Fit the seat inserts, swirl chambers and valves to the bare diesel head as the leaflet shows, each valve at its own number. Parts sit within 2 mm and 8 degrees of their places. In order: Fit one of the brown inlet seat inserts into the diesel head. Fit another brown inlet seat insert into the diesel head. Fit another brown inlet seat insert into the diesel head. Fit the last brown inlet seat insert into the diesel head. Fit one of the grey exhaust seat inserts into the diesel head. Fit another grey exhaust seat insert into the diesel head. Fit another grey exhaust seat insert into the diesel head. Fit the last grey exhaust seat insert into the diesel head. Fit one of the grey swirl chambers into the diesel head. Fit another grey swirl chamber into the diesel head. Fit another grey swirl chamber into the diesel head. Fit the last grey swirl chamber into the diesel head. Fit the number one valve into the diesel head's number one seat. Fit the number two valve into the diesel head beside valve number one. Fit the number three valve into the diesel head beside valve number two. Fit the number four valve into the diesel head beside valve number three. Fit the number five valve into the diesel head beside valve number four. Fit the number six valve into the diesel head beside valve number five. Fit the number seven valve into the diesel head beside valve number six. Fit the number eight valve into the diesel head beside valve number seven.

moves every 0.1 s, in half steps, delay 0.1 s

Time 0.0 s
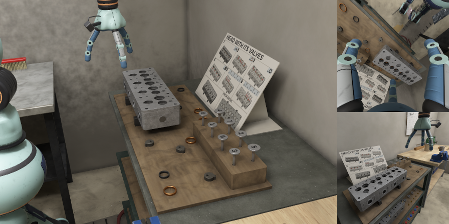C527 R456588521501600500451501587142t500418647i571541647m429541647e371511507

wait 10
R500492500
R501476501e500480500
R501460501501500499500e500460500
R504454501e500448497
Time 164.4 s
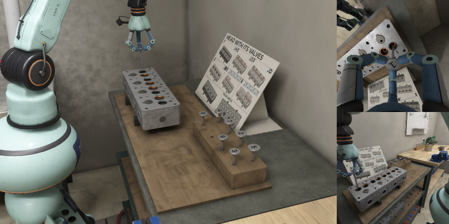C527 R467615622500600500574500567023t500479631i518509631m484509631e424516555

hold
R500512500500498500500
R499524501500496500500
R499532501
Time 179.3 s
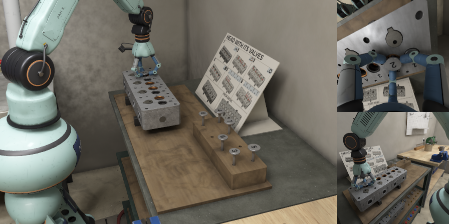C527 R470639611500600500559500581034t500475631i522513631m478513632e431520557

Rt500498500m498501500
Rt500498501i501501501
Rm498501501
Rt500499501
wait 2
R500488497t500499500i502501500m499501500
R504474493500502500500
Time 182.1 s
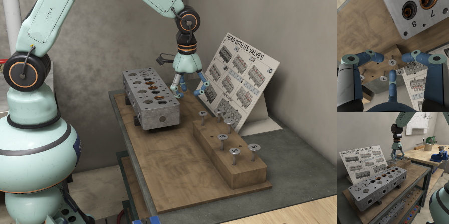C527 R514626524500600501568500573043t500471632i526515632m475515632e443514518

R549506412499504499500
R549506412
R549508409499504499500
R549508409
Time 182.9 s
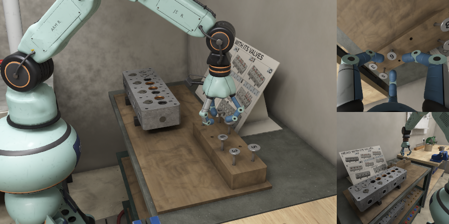C527 R535629484500600500572500569043t500471632i526515632m475515632e459529501

R540522425499504499500
R531524444
R519524468499502499500
R507524490
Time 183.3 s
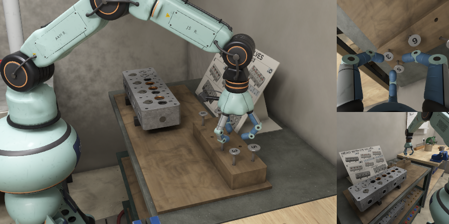C527 R544633467499600500574500568043t500471632i526515632m475515632e466540492

R500516500
R500508500
hold
R500502500
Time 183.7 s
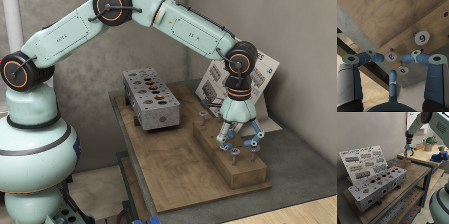C527 R544637466499600500574500567043t500471632i526515632m475515632e468543491

hold
hold
R499510499
R498522496t500503500i497498500m503498500
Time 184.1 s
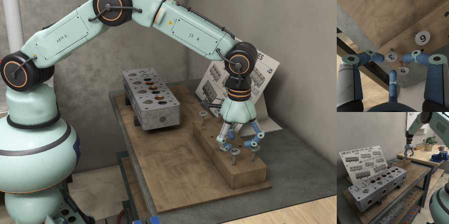C527 R544637466500600500574500567043t500471632i526515632m475515632e468543491

R498528496t500505499i495497498m506497498
R500526497t500505500i497498500m503498500
R500520497t500504501i497498501m504498501
R499512499i497499501m503498501
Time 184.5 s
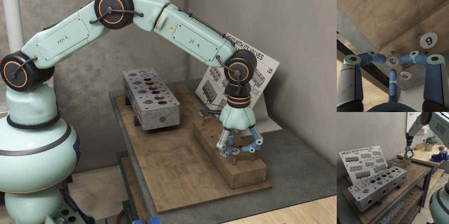C527 R544642465500600500574500567034t500475632i522513631m479513631e469545490

R500506500t500502501i496498501m504498501
Rt500503500i496498500m504497500
Rt500504499i496497500m504497500
Rt500503497i494497496m506496496
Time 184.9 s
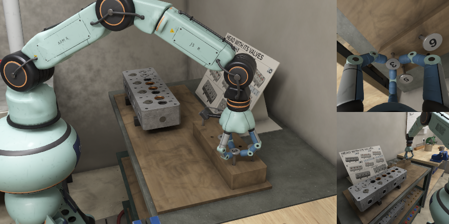C527 R544644465500600500574500567027t500478633i519511633m482511633e469545490

Rt500510493i485491489m515491489
Rt500517487i477487480m523487479
Rt500518488i477486481m523487480
Ri478487482
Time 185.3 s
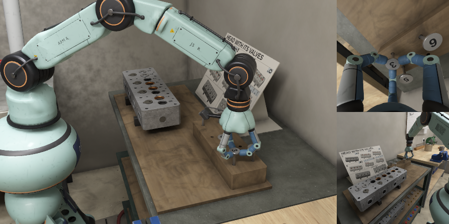C527 R544644465500600500574500567023t500480631i517511631m484509631e469545490

Rm522488483
hold
R500498500i478486482
R500490500
R500478500
R500462500
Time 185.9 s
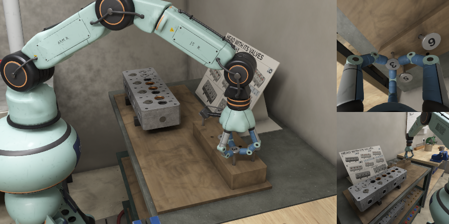C527 R544643465500600500574500567023t500480631i517510631m484509631e469545490

R500446500
R500430500
R500414500
R499402501
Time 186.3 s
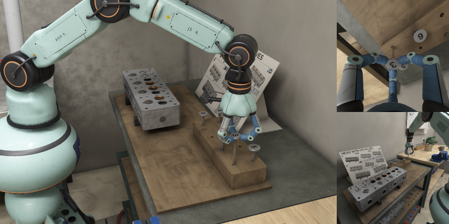C527 R544630465500600500574500567023t500480631i518510631m484509631e466540491

R495400509
R477424539
R459454574
R451474591
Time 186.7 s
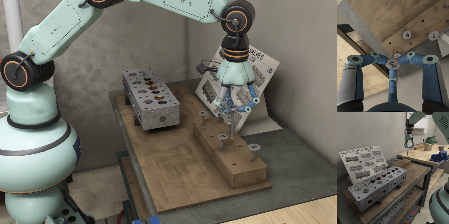C527 R541611471500600500574500567023t500480632i518510631m484509631e460532494

R448482594
R447486592
R447488592
R448492594
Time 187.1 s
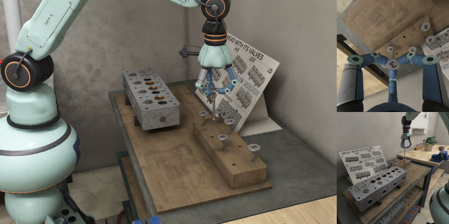C527 R530607492500600500574500567023t500480632i518510631m484509631e449519505

R447492595
R448492594
R448494594
R448496594
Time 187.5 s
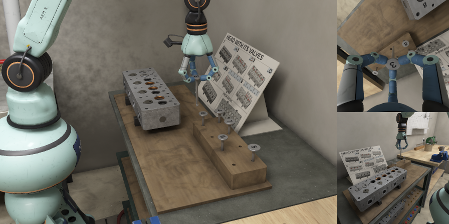C527 R519606513500600500574500567023t500480632i518510631m484509631e439511513

R447496595
R447496595
R447496595i479485482m521489483
R448498594
